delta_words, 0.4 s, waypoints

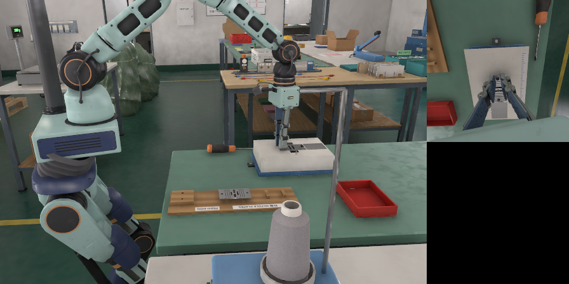R 208 396 1028, 0 100 -1, -26 1 97, 15. Base. Camera 480, -1 36 93, 100 2 0

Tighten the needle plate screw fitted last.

R right 0 ccw 55 B500500500
